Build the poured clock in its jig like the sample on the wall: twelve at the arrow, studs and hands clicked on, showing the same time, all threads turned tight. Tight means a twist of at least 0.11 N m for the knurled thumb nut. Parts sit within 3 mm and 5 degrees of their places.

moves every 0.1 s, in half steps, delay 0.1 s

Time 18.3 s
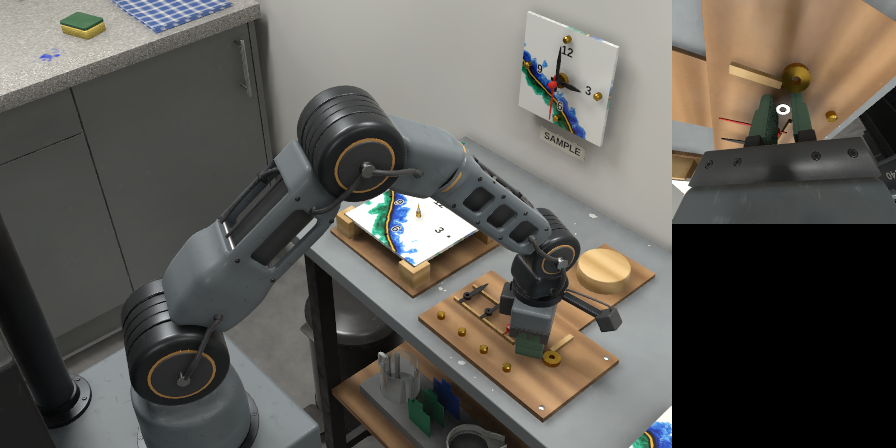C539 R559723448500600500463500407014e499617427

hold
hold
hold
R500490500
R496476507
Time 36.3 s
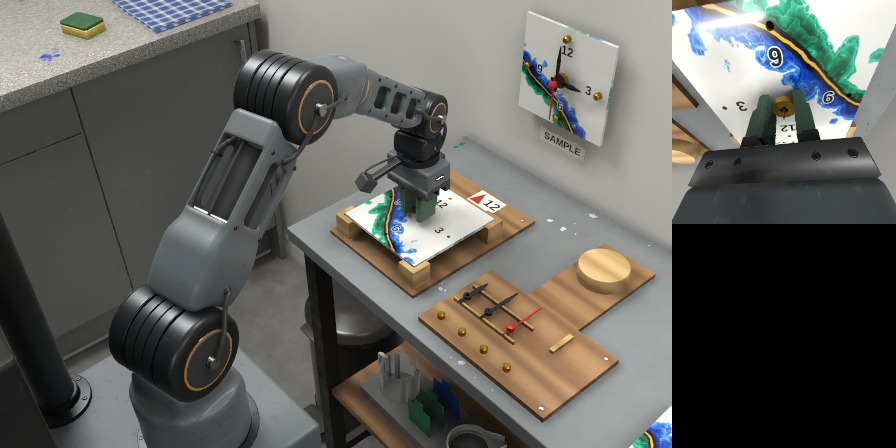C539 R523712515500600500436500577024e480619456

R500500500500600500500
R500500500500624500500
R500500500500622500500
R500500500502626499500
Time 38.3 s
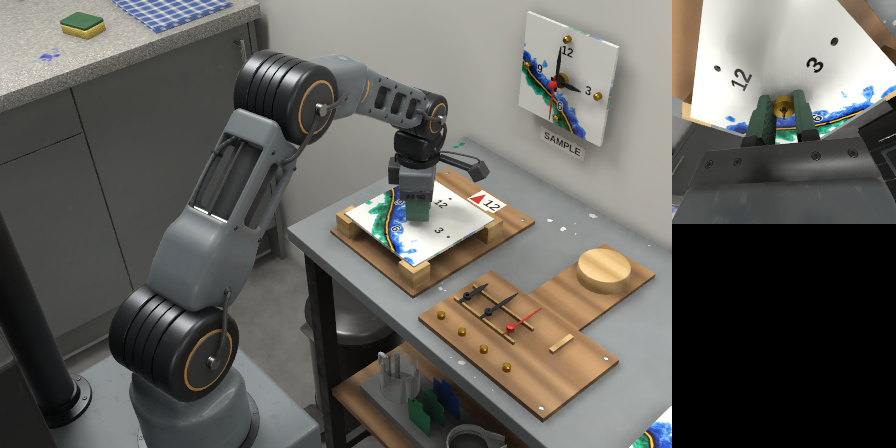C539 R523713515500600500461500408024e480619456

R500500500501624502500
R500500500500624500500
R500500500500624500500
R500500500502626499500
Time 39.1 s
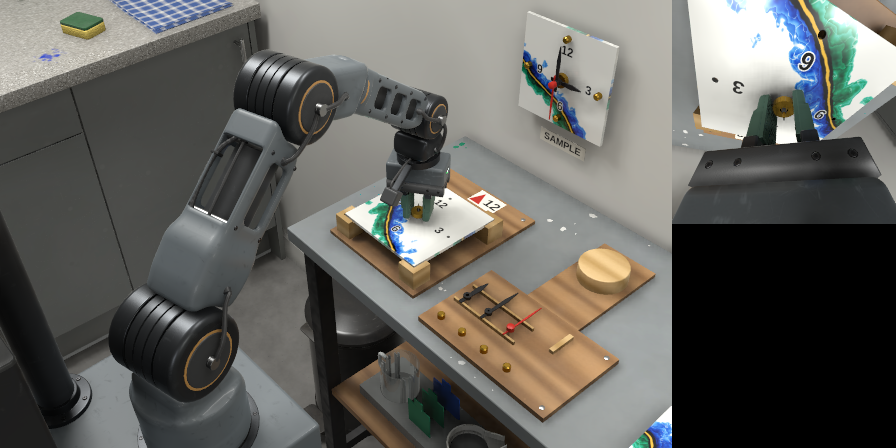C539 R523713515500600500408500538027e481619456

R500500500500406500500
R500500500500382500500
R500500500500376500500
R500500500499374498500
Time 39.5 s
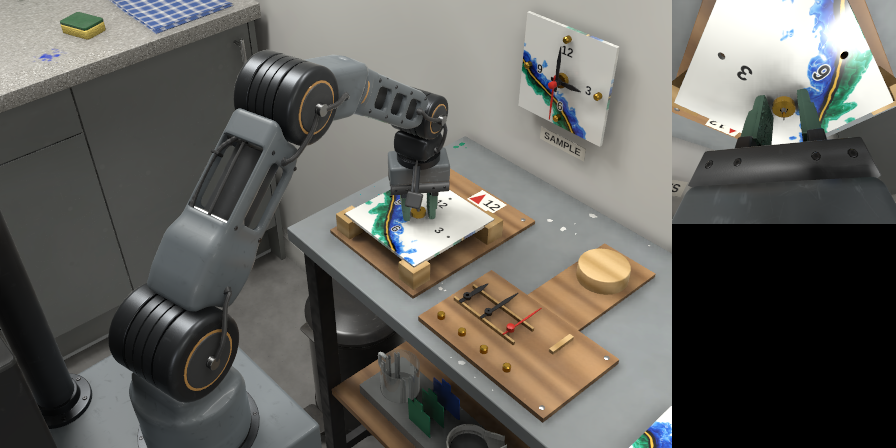C539 R523713515500600500403500475032e481619456

R500500500499376498500
R500500500500374500500
R500500500498376501500
R500500500498376501500
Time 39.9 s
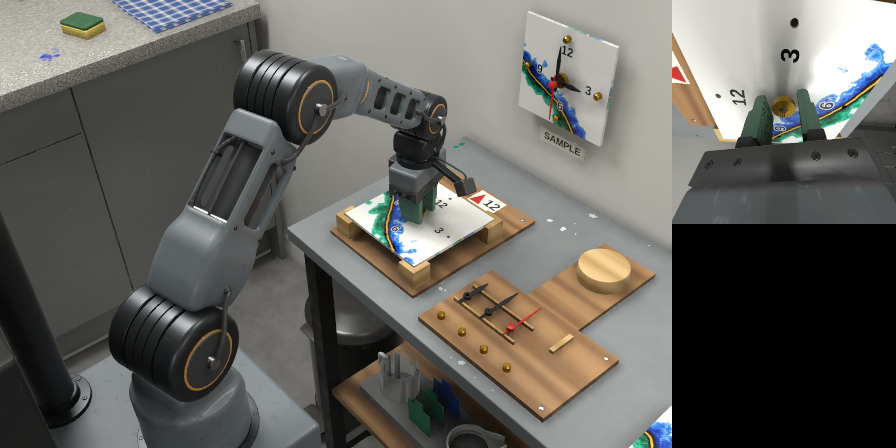C539 R523713515500600500469500405032e481619456

R500500500500374500500
R500498500500376500500
R502498499500376500500
R500500500500376500500
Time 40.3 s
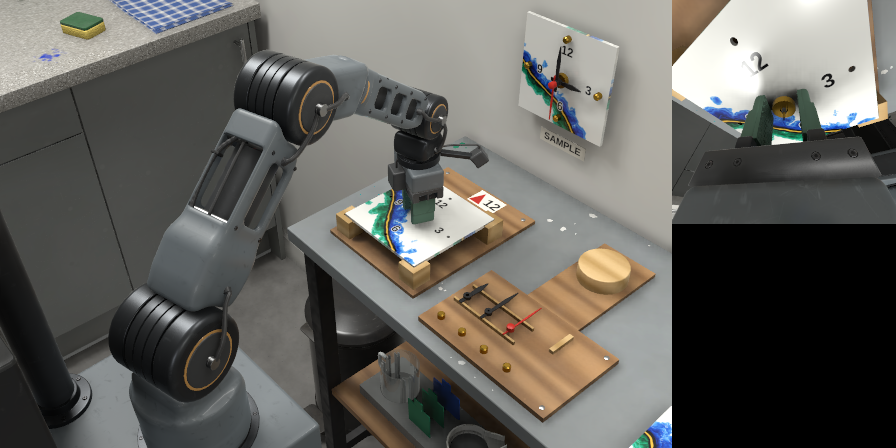C539 R523712515500600500546500411032e481619456

R499502498500376500500
R500500500499374498500
R500498500499374498500
R500500500500376500500
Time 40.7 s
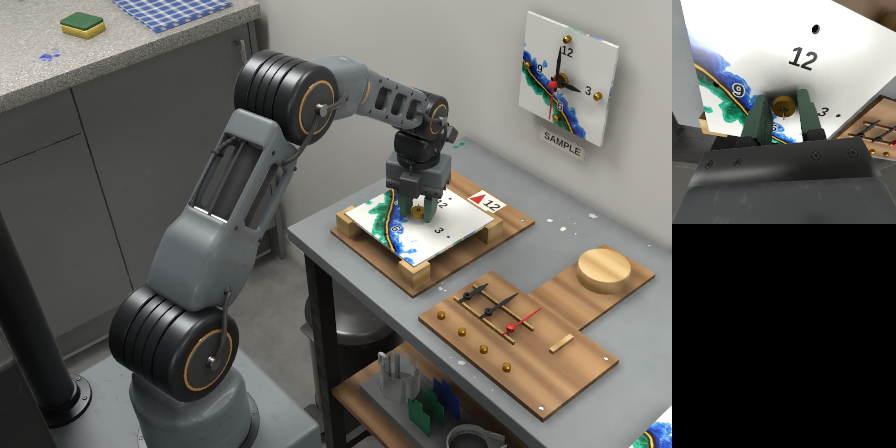C539 R523712516500600500600500490032e481619456

R500500500500376500500
R500500500500376500500
R500500500499374498500
R500500500499374498500
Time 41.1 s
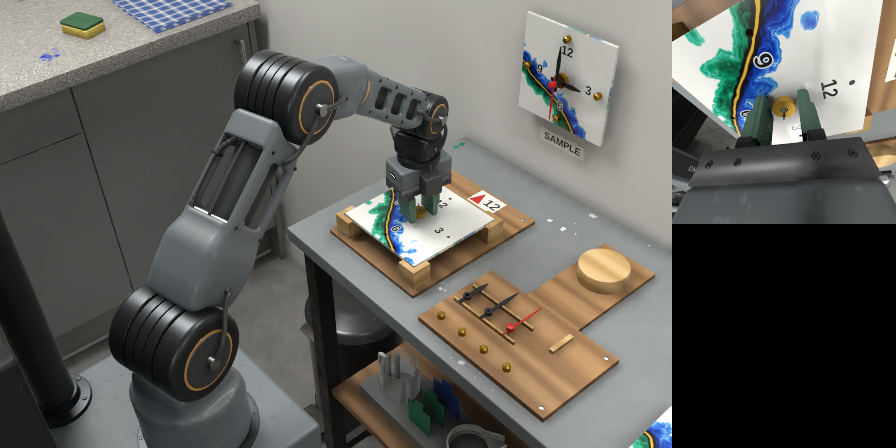C539 R523713515500600500570500571032e481619456

R500500500499376498500
R500500500500376500500
R500500500498374501500
R500500500498374501500
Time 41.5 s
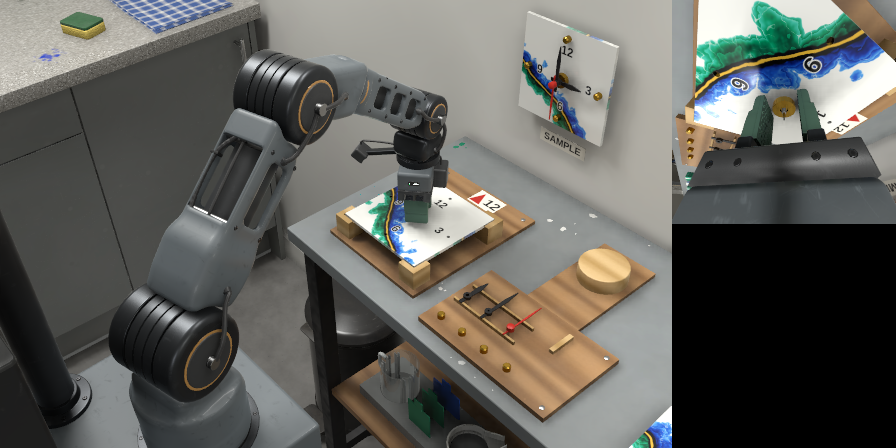C539 R523713515500600500500500600032e481619456

R500500500500382500487
R500500500500422500500
R502500499500468500500
R500500500500492500500
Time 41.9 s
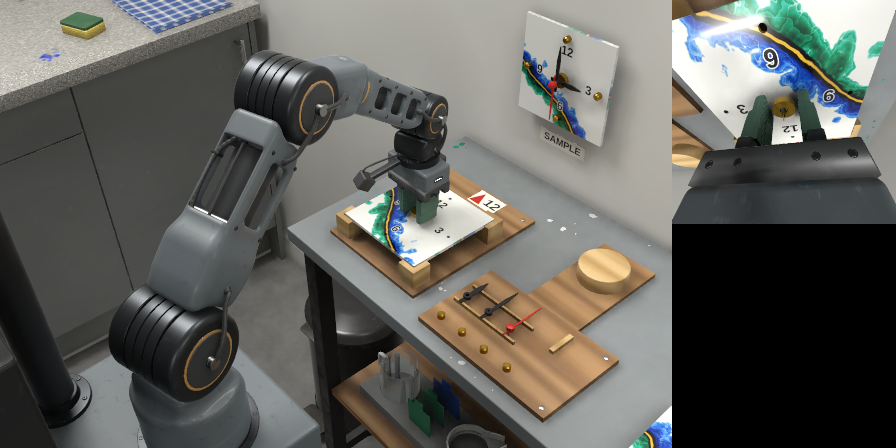C539 R523713516500600500437500578028e481619456

hold
hold
hold
hold
R500500500500550500500
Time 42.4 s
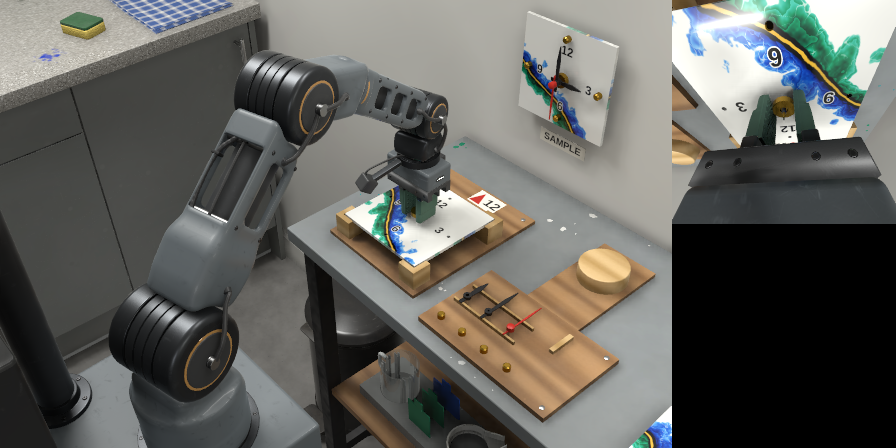C539 R523713515500600500436500577024e481619456

R500500500500600500500
R500500500502624499500
R500500500502624499500
R500500500500624500500
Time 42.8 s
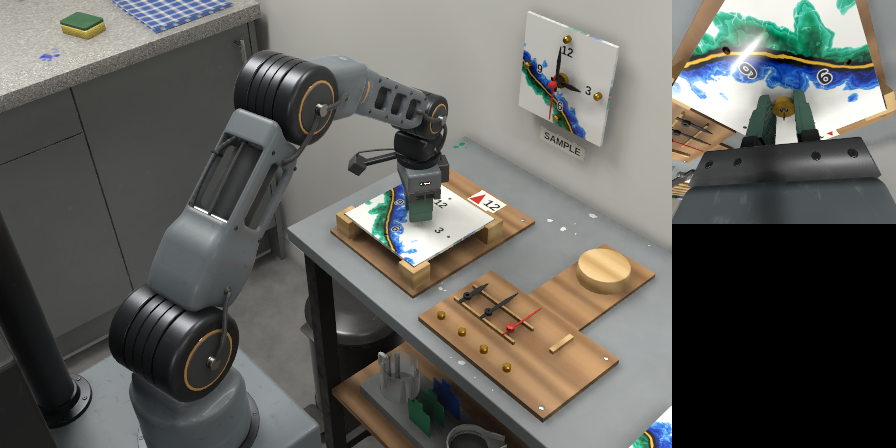C539 R523713515500600500520500598024e481619456

R500500500501624502500
R500500500500624500500
R500500500500626500500
R500500500500624500500
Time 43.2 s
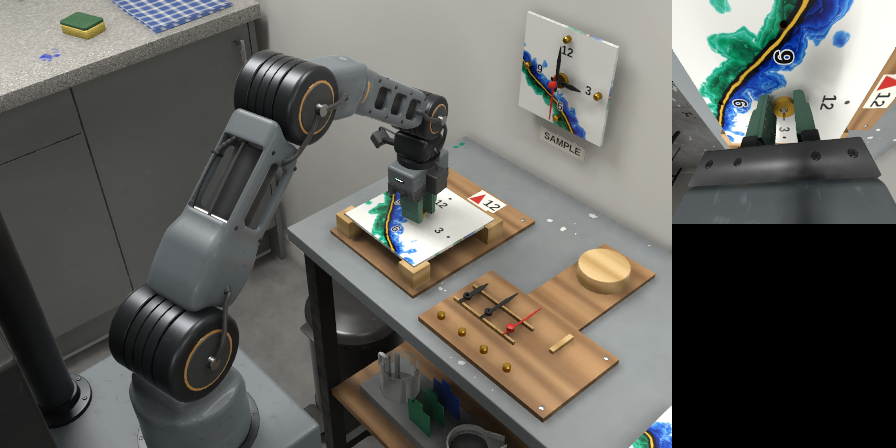C539 R523713515500600500589500546024e481619456

R500500500502624501500
R500500500502626499500
R500500500500626500500
R500500500501624502500
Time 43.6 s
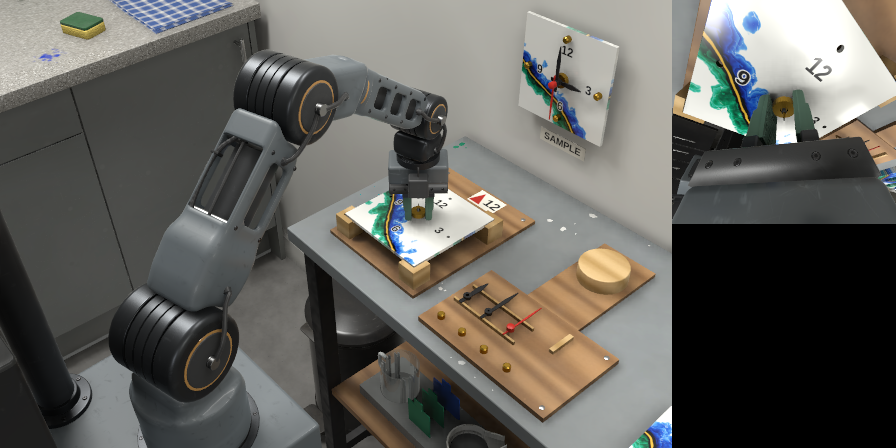C539 R523713515500600500592500460023e481619456

R500500500501624502500
R500500500500624500500
R500500500500626500500
R500500500502626499500
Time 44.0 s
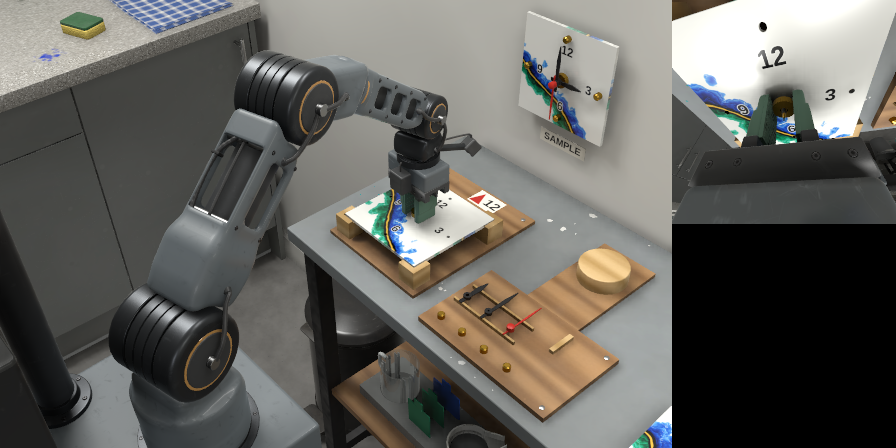C539 R523713515500600499537499407023e481620457

R500500500502626499500
R500500500502626499500
R500500500502624501500
R500500500502624501500
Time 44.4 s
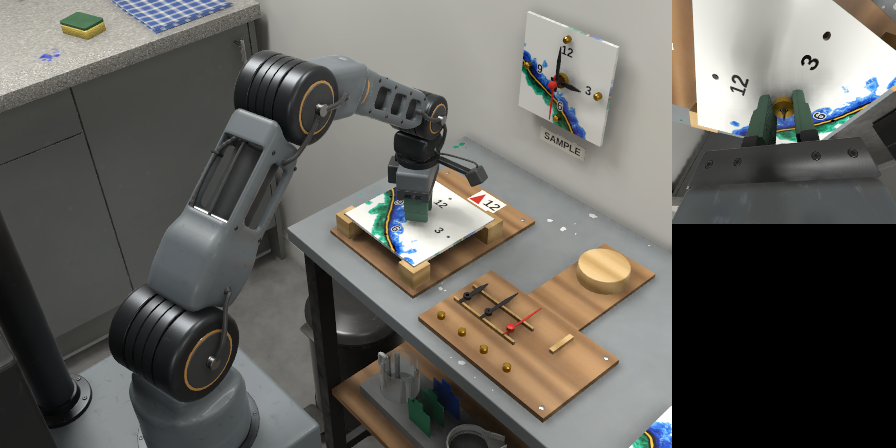C539 R523713515500600500441500419023e481619456

R500500500500624500500
R500500500500624500500
R500500500500624500500
R500500500502624499500
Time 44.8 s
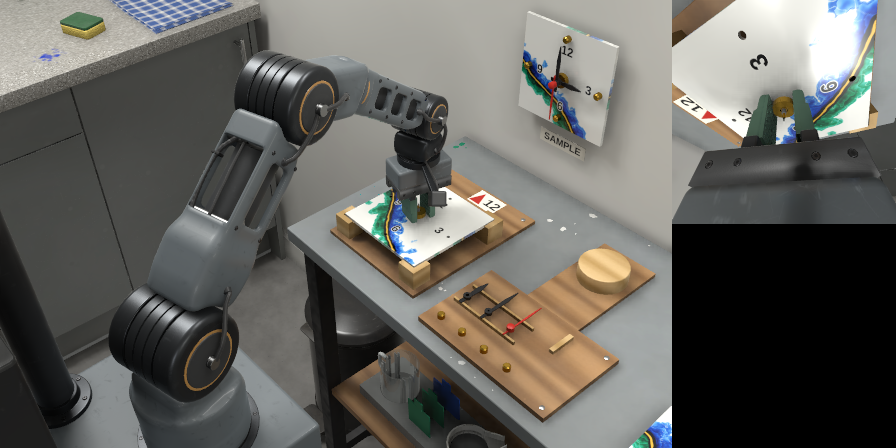C539 R523713515500600500401500483023e481619456

R500500500500616500510
R500500500500580500509
R500500500500526500500
R500500500500458500500
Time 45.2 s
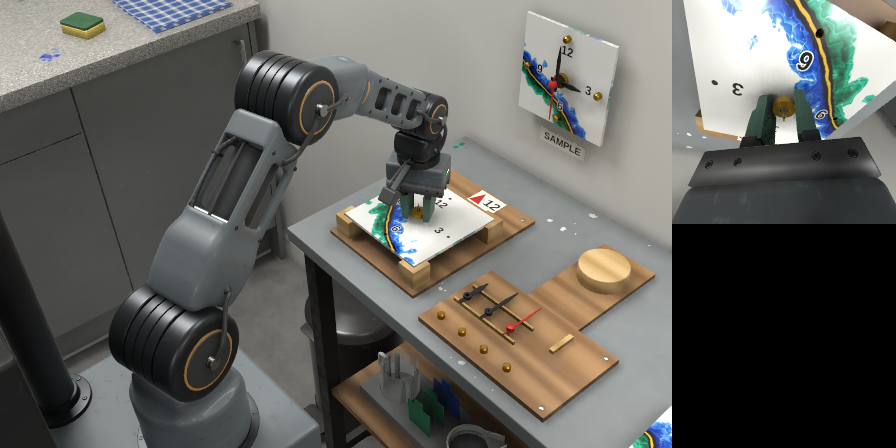C539 R523713515500600500407500538033e481619456

R500500500500406500500
R500500500500382500500
R500498500500376500500
R500498500500376500500
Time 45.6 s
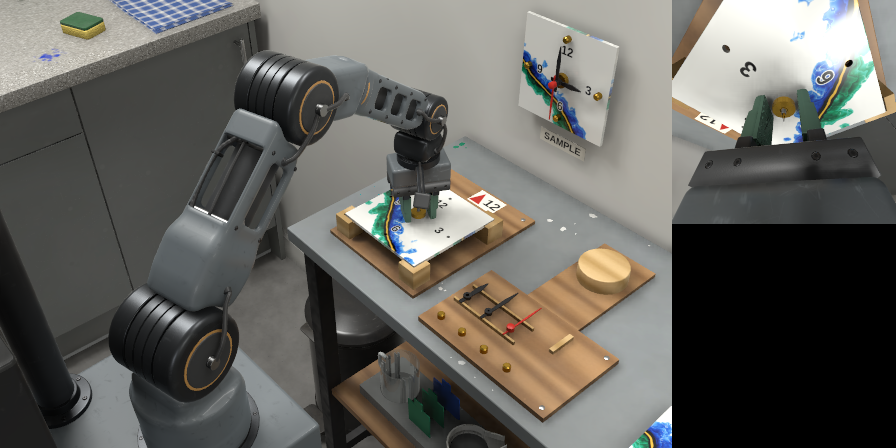C539 R523713515500600500407500464032e481619456

R500500500500376500500
R500500500500376500500
R500500500500374500500
R500500500499374498500
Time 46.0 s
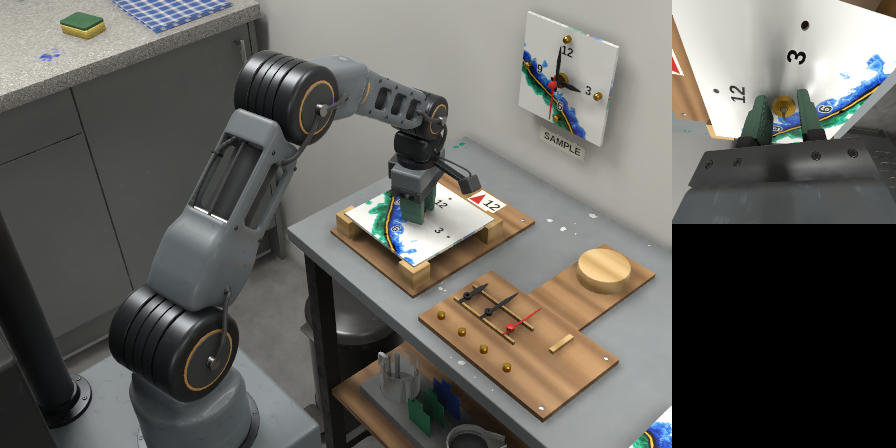C539 R523713516500600500481500402032e481619456

R500500500499376498500
R500500500500376500500
R499500498498374501500
R499500498498376501500
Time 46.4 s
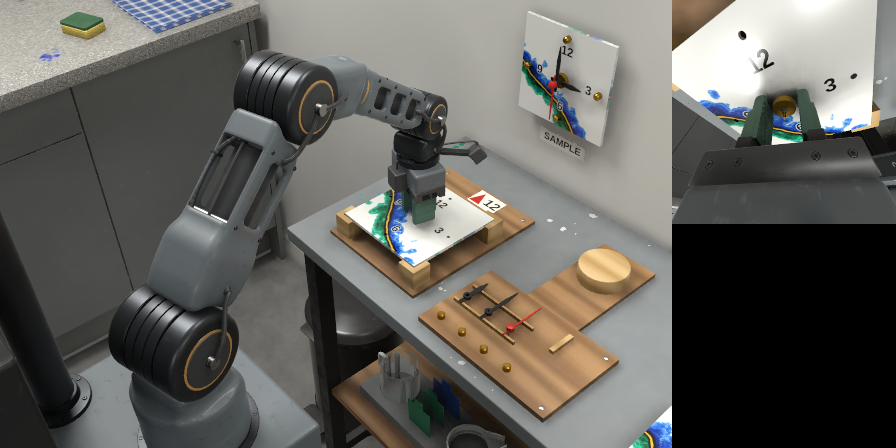C539 R523713515500600500564500423032e481619456

R500500500500374500500
R500500500500374500500
R502500499499374498500
R500500500499376498500
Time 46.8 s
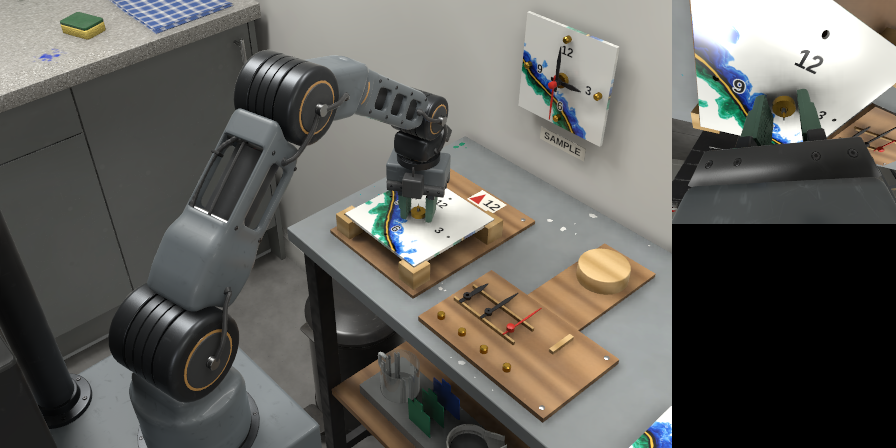C539 R523713515500600500600500502032e481619456

R500500500500374500500
R500500500500376500500
R500500500500376500500
R500500500499376498500
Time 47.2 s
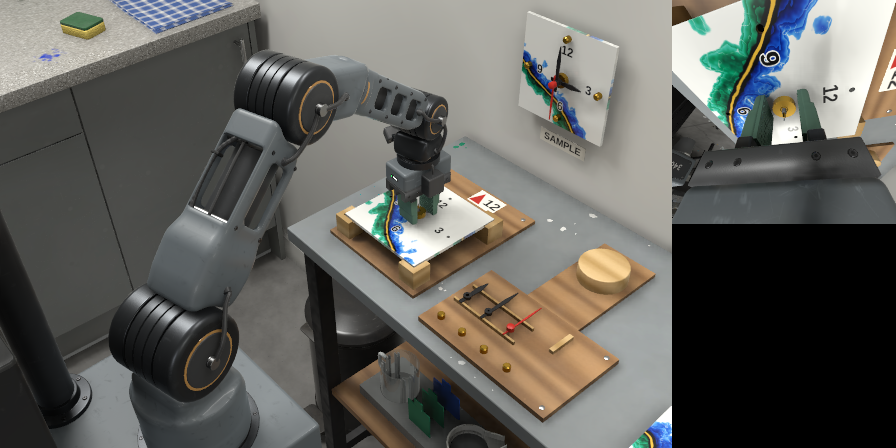C539 R523713515500600500570500571032e481619456

R500500500499376498500
R500500500498374501500
R500500500498376501500
R500500500500376500500
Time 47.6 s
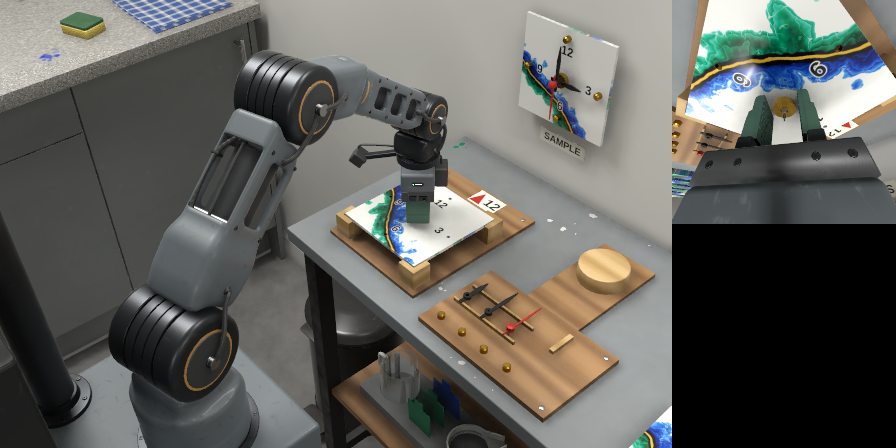C539 R523713515500600500477500597032e481620456

R500500500500384500487
R500500500500424500500
R500500500500466500500
hold
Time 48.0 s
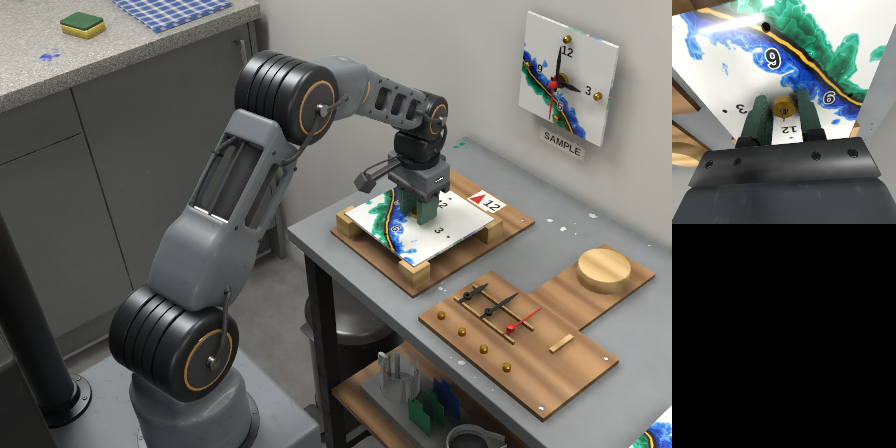C539 R523713515500600500436500577027e481619456

hold
R500500500500500500500
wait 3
R500500500500550500500
R500500500500600500500
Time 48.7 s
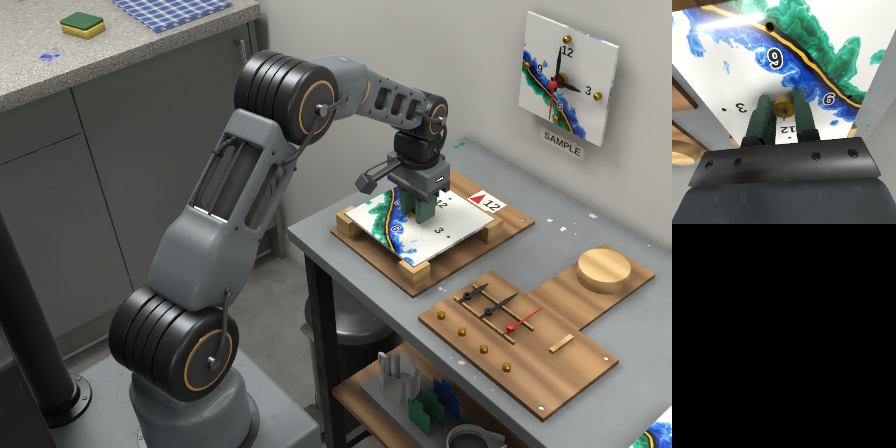C539 R523713515500600500438500579024e481619456

R502500499500622500500
R502500499500624500500
R502500499502626499500
R500500500502626499500
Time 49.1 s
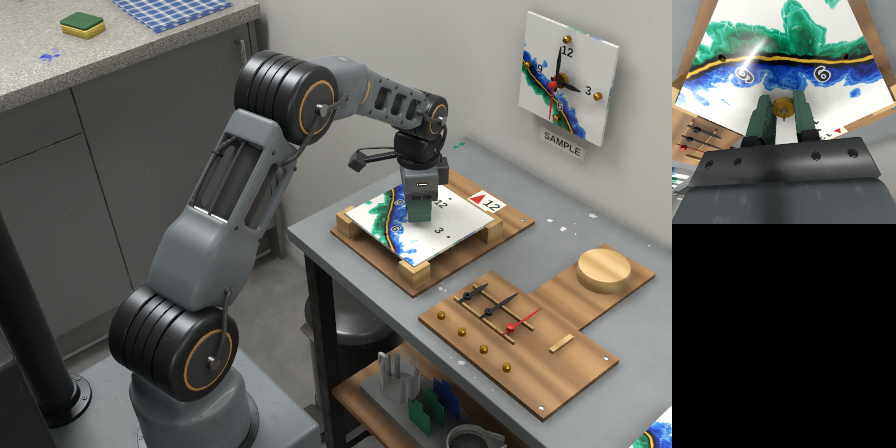C539 R523713515500600500530500595024e481619456

R500500500500626500500
R500500500501624502500
R500500500500624500500
R500500500500624500500
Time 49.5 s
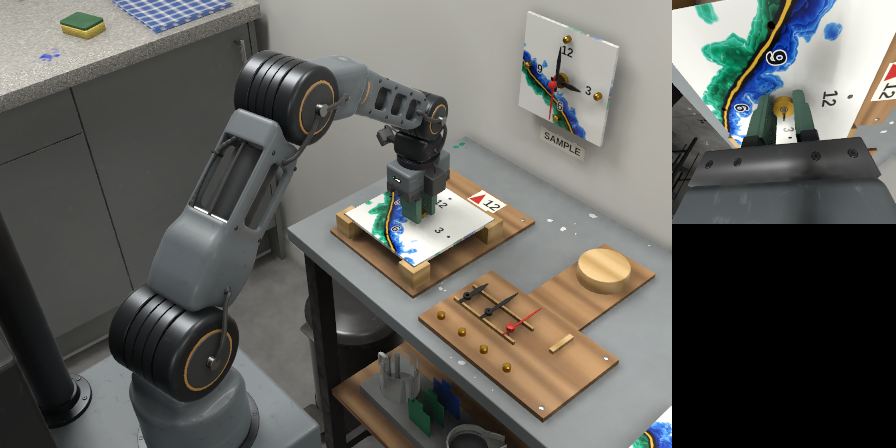C539 R523713515500600500589500546023e481619456

R500500500500626500500
R500500500502626501500
R500500500502624499500
R500500500500624500500
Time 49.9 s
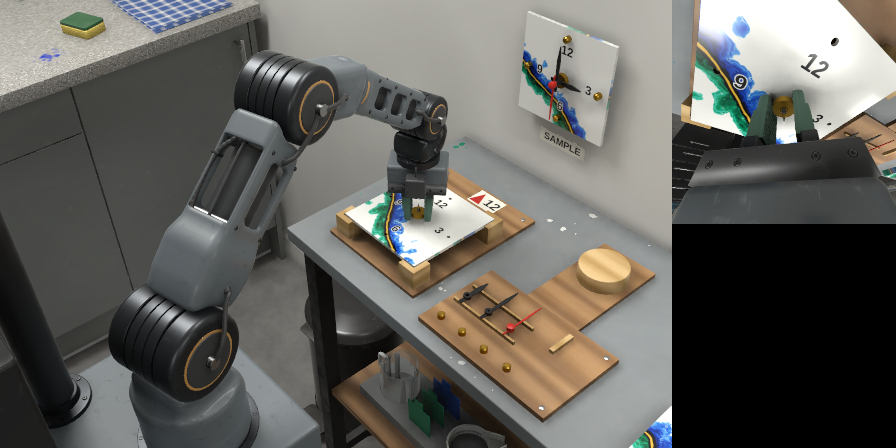C539 R523713515500600500592500460023e481619456

R500500500501624502500
R500500500502626501500
R500500500502626499500
R500500500500624500500
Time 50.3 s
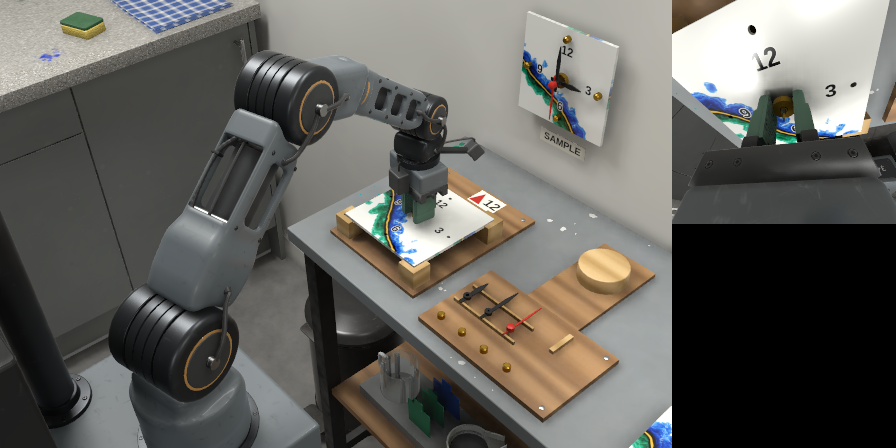C539 R523713515500600500516500401023e481619456

R500500500500626500500
R500500500502626501500
R500500500502626499500
R500500500500624500500
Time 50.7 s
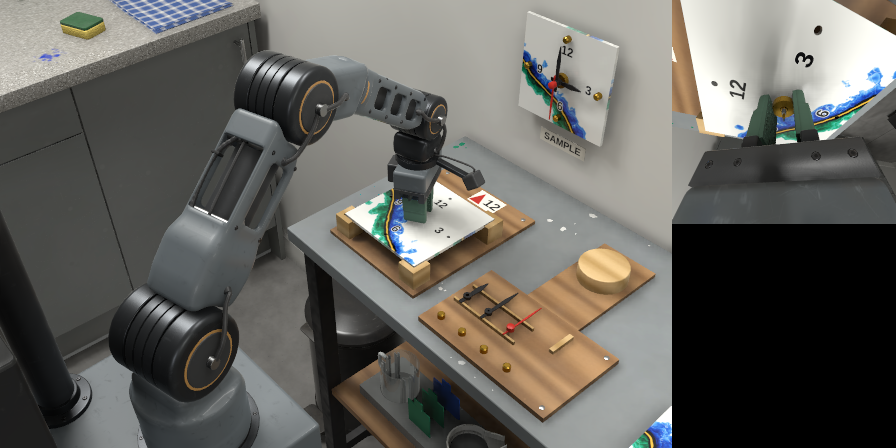C539 R523713516500600500441500419023e481619456

R500500500500624500500
R500500500502626499500
R500500500502624499500
R500500500500618500510
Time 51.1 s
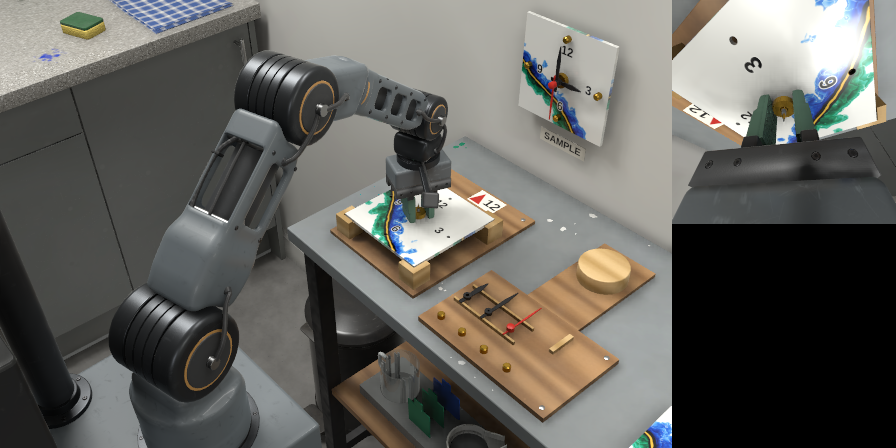C539 R523713516500600500400500495023e481619456

R499500498500576500509
R499500498500526500500
R499500498500460500500
R500500500500410500500
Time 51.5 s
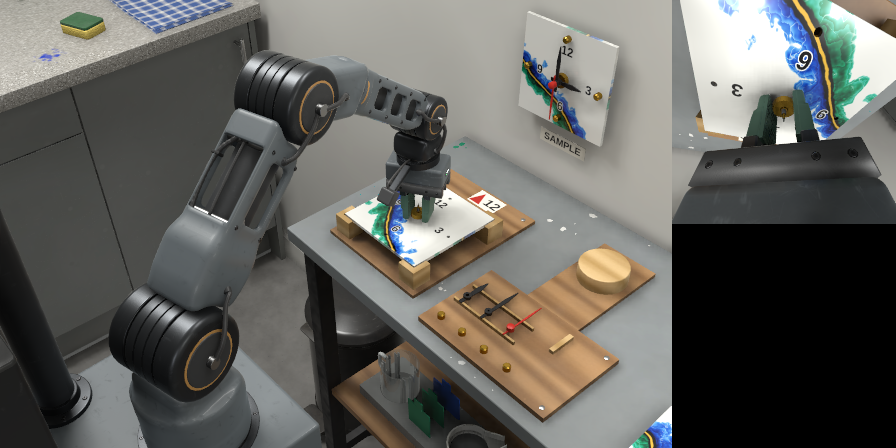C539 R523713515500600500406500535028e481619456

R500500500500384500500
R500500500500380500500
R500500500500380500500
R500500500500380500500
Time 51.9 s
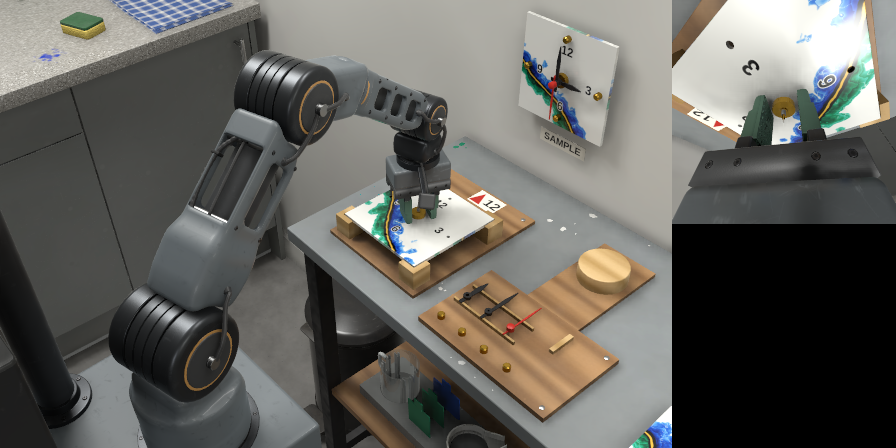C539 R523713515500600500415500447032e481619456

R500500500500382500500
R500500500500380500500
R502500499499380498500
R502500499499380498500
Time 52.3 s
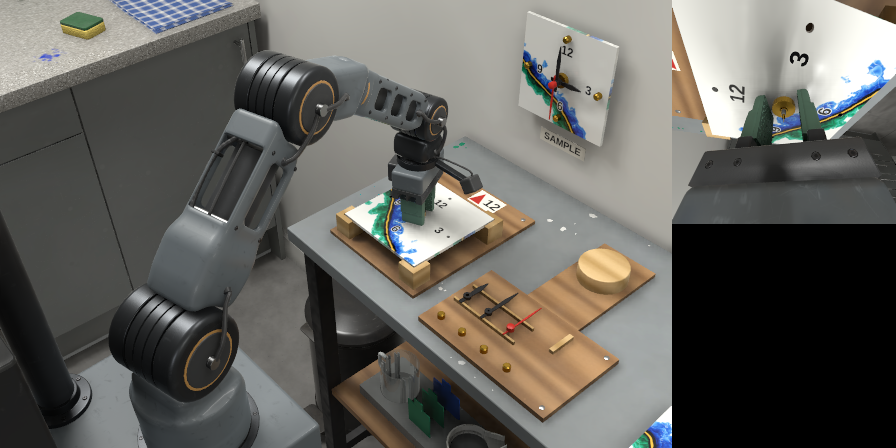C539 R523713515500600500473500404032e481619456

R500500500498380499500
R500498500498382501500
R500500500500380500500
R500500500500378500500
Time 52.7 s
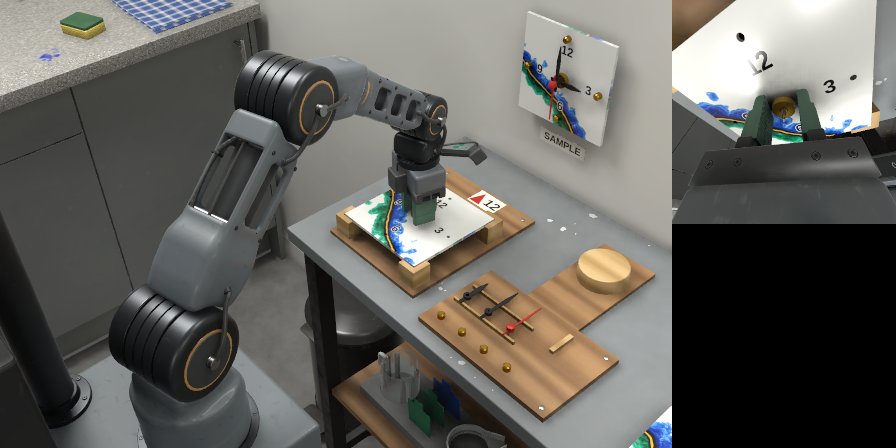C539 R523713515500600500555500417032e481619456

R500500500500382500500
R500500500500380500500
R500500500499382498500
R500500500499380498500
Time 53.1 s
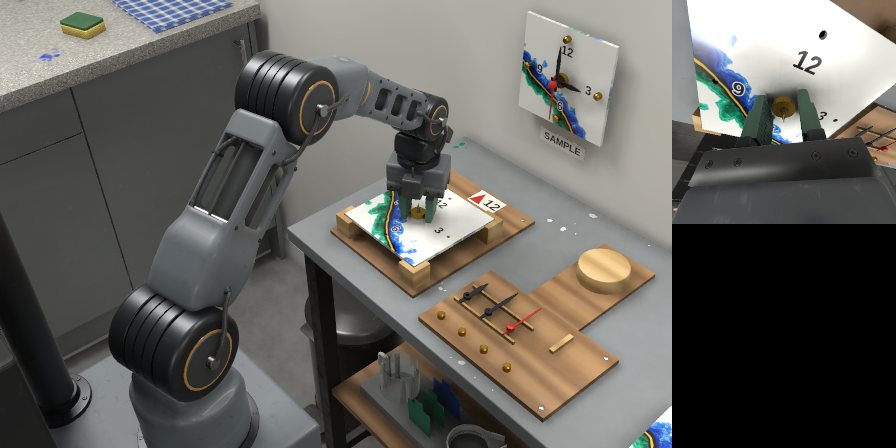C539 R523713515500600500600500498032e481619456

R500500500498380501500
R500500500498388501487
R500500500500426500500
R500498500502468499500
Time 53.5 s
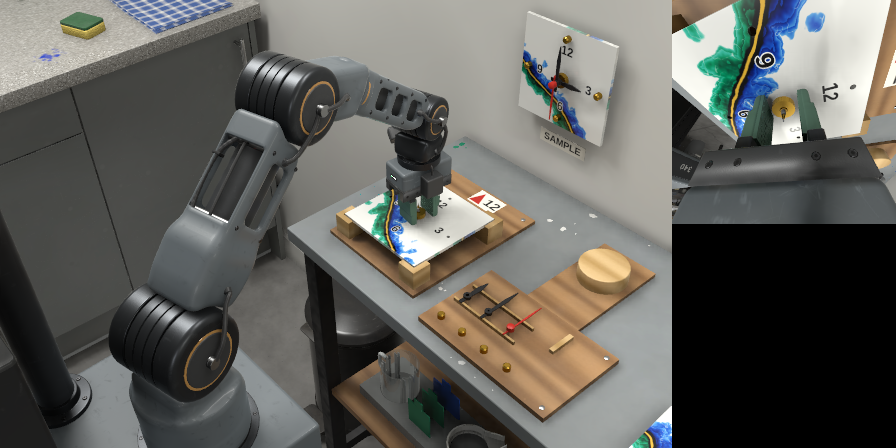C539 R523713515500600500578500562032e481620457

hold
R500500500
hold
hold
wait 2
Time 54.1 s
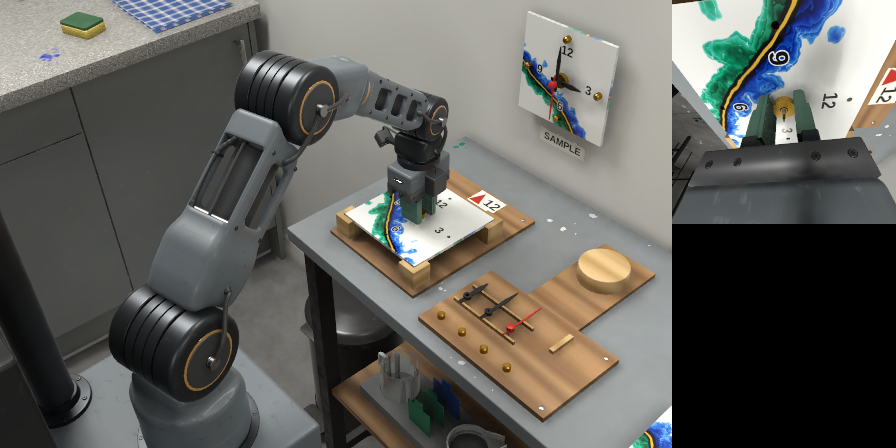C539 R523713515500600500574500567024e481619456

R500500500500546500500
R500500500500594500500
R500500500500616500500
R500500500500618500500
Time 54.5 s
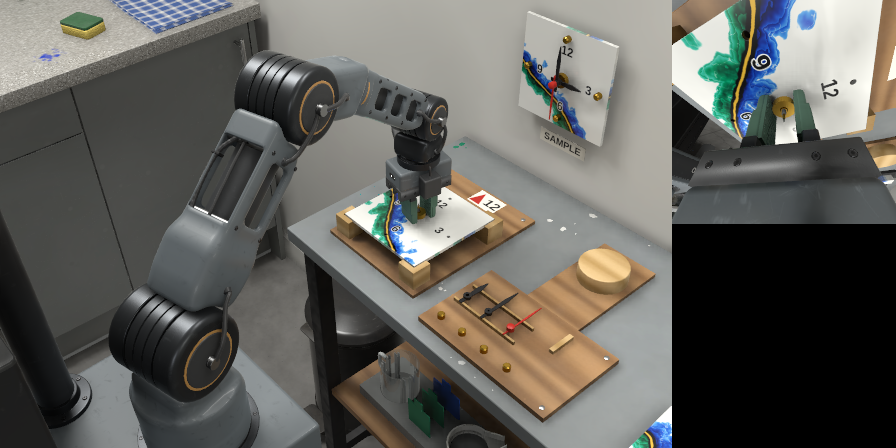C539 R523713515500600500598500522024e481619456

R500500500500620500500
R500500500500618500500
R500500500500618500500
R500500500502620499500
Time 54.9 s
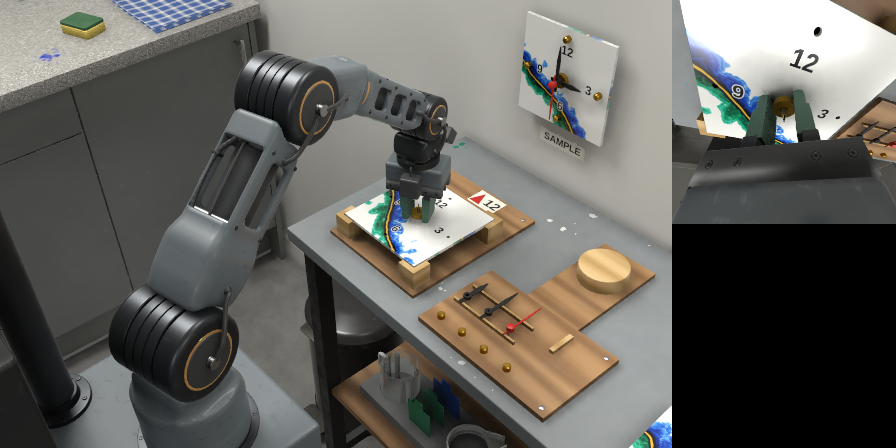C539 R523713515500600500574500433024e481620457

R500500500502618499500
R500500500501618502500
R500500500501618502500
R502500499502618499500
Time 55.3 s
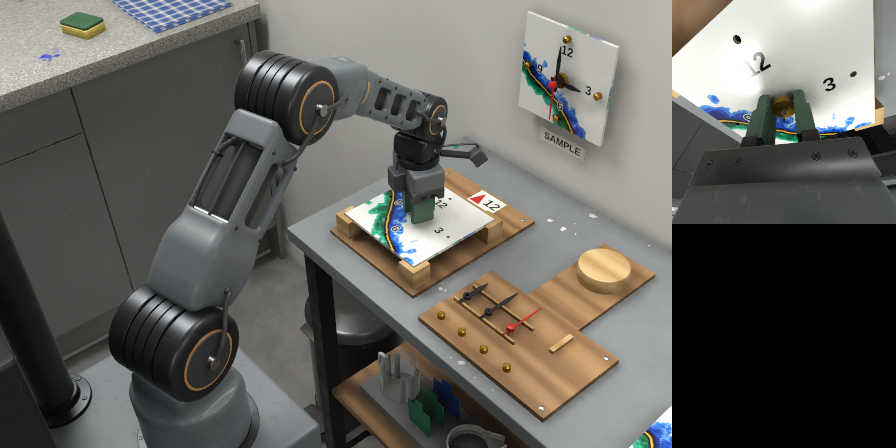C539 R523713515500600500499500400024e481620457

R502500499502618499500
R500500500502618499500
R500500500501618502500
R500500500501618502500
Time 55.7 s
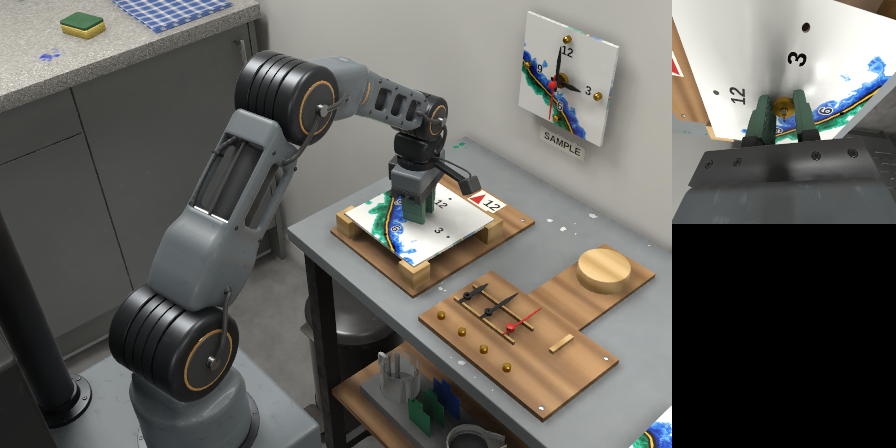C539 R523713515500600500432500427023e481620457

R500500500500618500500
R500500500500614500500
R501500502500598500500
R500500500500582500500
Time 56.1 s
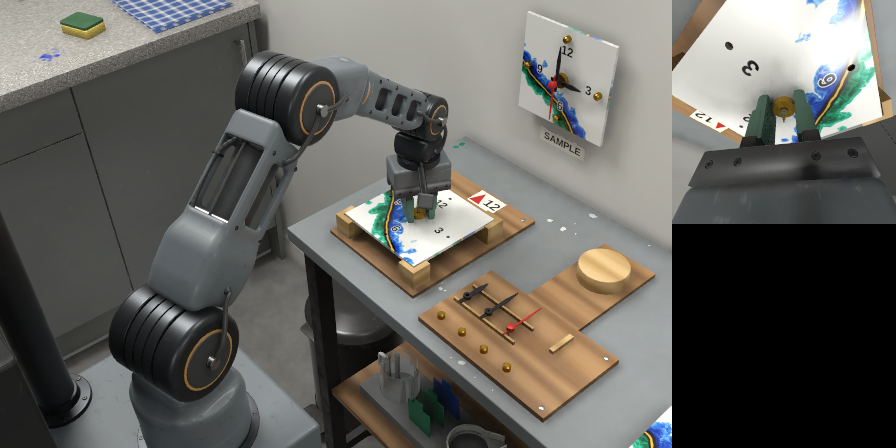C539 R523713515500600500400500503024e481620457

R500500500502572499500
R500500500502564499500
R500500500500542500500
hold
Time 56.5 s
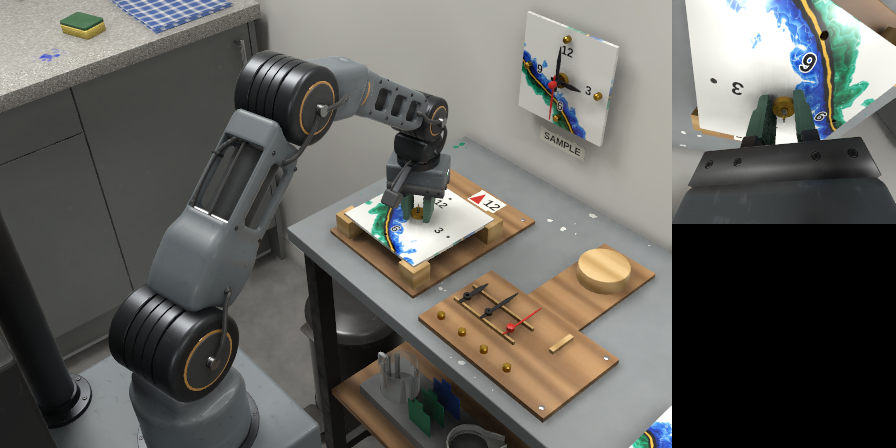C539 R523713516500600500408500538024e481620456

hold
hold
R500500500500500500510
R500500500500500500508
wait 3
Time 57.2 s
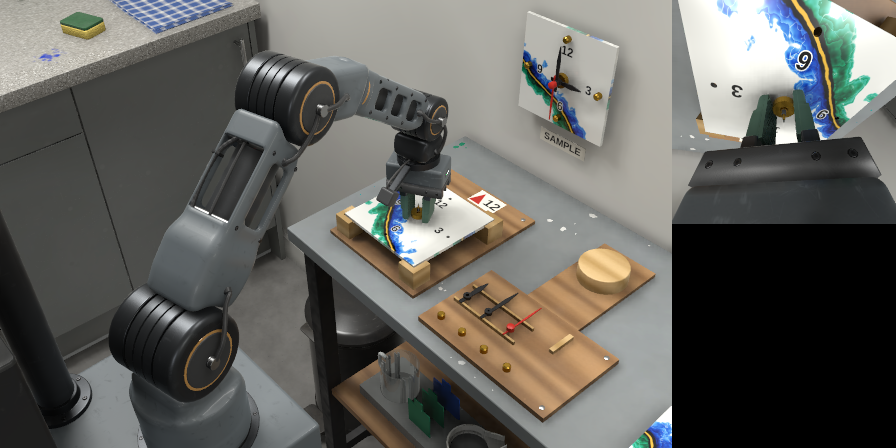C539 R523713516500600500408500539030e481620457

hold
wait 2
R502470499
R501444496500496500493
R503448474500476500500
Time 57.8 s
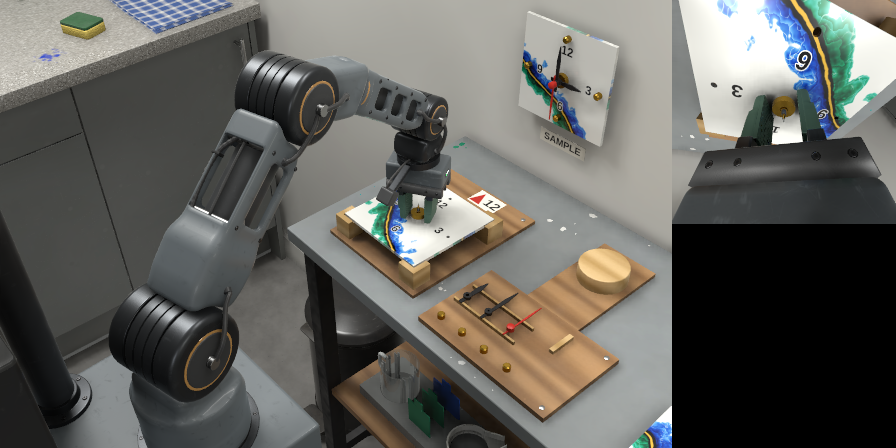C539 R523710516500600500408500539031e480617455

R504474451500450500500
R507494435500422500500
R508502431500402500500
R506508431498394499500
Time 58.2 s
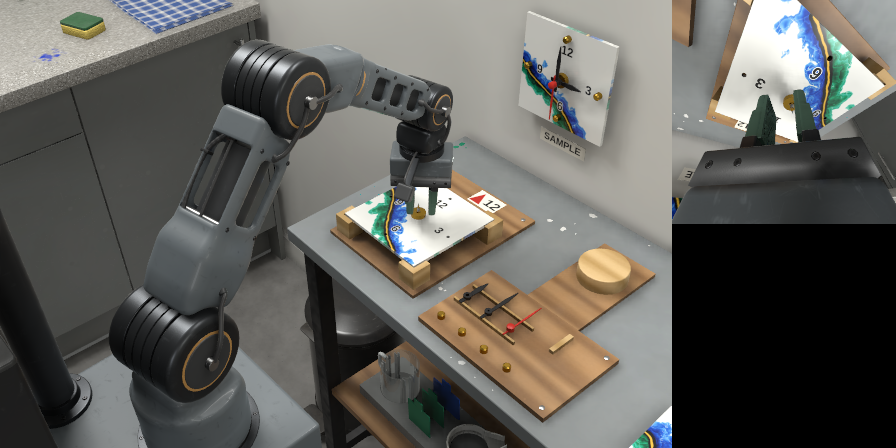C539 R525705503500600501401500489024e478611447

R506510431498392499500
R506512431498392501500
R507514433500392500500
R509518433500390500500
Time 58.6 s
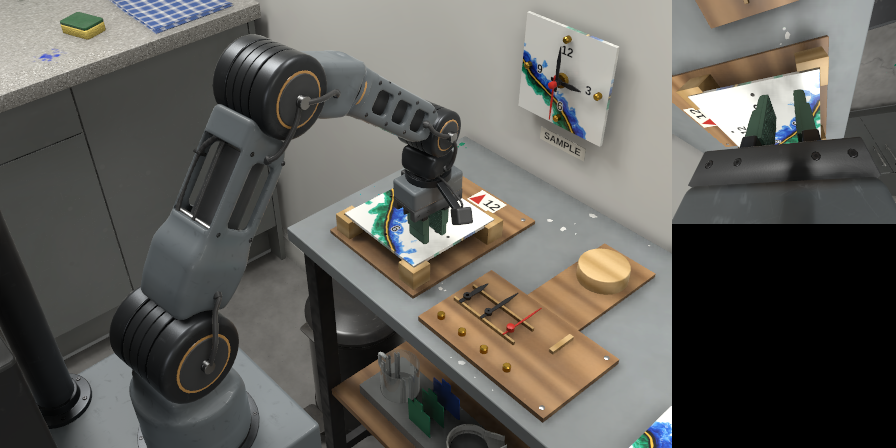C539 R526707489500600500436500423024e478607441

R507520433500390500500
R507520433498392499500
R505522436498394499500
R506526439498396501500
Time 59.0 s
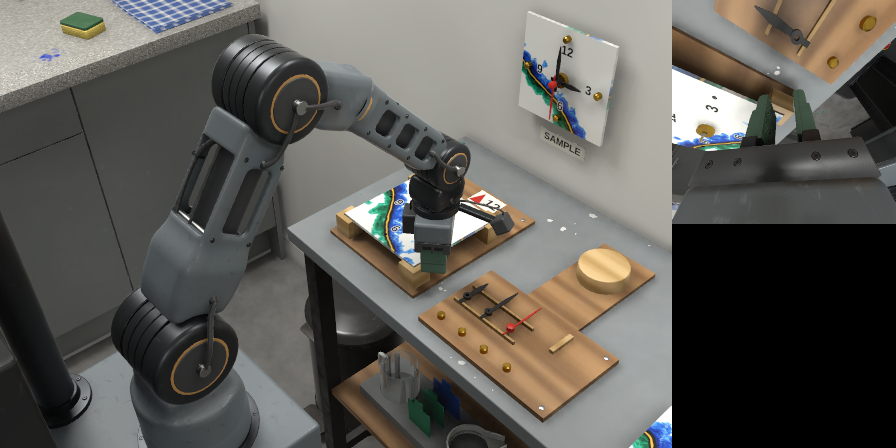C539 R527712476500600500508500400024e479605435

R506528446500404500500
R505530455500428500500
R501528464500454500500
R502518479498478501500
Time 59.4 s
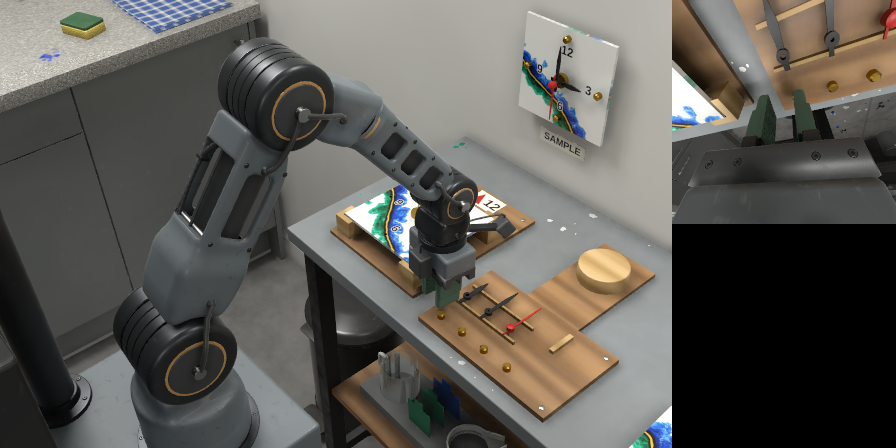C539 R529717467500600501555501417024e481605433

hold
R500500500
hold
hold
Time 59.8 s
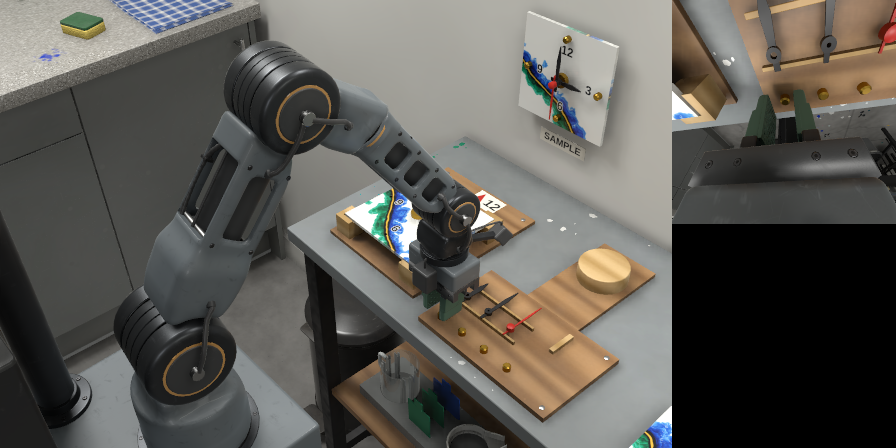C539 R529719465500600500560500420024e482606433

hold
R499516498
R498530494500500500476
R498526494
